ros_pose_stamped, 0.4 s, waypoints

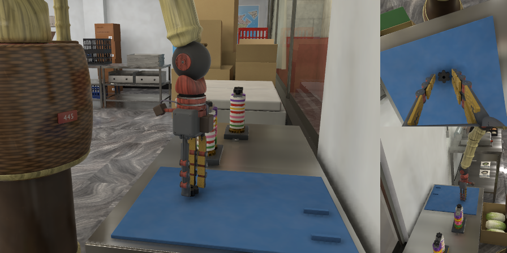R 550 55 40, 0 0 -100, -13 99 0, 47. Base. Camera 935 -570 361, -51 82 -25, 85 53 0
pose: {position: {x: 0.5501, y: 0.0550, z: 0.0396}, orientation: {x: -0.065, y: 0.998, z: -0.001, w: 0.000}}
gripper: {position: 0.0465}
base: {forward: 0.0000, left: 0.0000, turn_left: 0.000}

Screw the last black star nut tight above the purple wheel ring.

pose: {position: {x: 0.5494, y: 0.0553, z: 0.0372}, orientation: {x: -0.065, y: 0.998, z: -0.001, w: 0.000}}
gripper: {position: 0.0065}
base: {forward: 0.0000, left: -0.0001, turn_left: 0.000}
